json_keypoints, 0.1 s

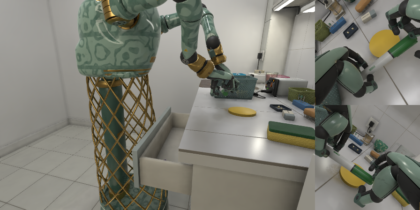R 424 -57 823, 22 26 -94, 96 8 25, 26, tips 13 13 91, 13 66 91, 5 36 62. L 415 31 817, -28 -15 -95, -95 -11 29, 4, tips 14 -26 90, 16 -49 91, 6 -38 53. Camera 359 -691 957, -28 92 -28, 96 29 -1
{"right": {"points": [397.5, -88.5, 935.2, 402.5, -58.5, 816.9, 446.5, -55.0, 828.4], "thumb": [13.4, 12.8, 90.6], "index": [13.3, 65.9, 91.1], "middle": [5.3, 36.3, 61.9]}, "left": {"points": [447.9, 48.7, 930.6, 403.4, 29.3, 820.2, 426.3, 32.1, 813.1], "thumb": [14.3, -26.5, 89.8], "index": [15.7, -48.9, 91.3], "middle": [5.5, -37.6, 53.3]}}

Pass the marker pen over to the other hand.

{"right": {"points": [397.6, -88.7, 935.5, 404.3, -58.5, 817.6, 444.8, -55.3, 828.2], "thumb": [13.4, 16.8, 90.6], "index": [13.3, 61.9, 91.1], "middle": [5.3, 35.9, 61.3]}, "left": {"points": [448.1, 48.8, 930.6, 405.5, 29.6, 819.6, 424.5, 31.9, 813.7], "thumb": [16.6, -42.6, 80.6], "index": [18.6, -32.9, 81.6], "middle": [5.6, -37.7, 53.3]}}
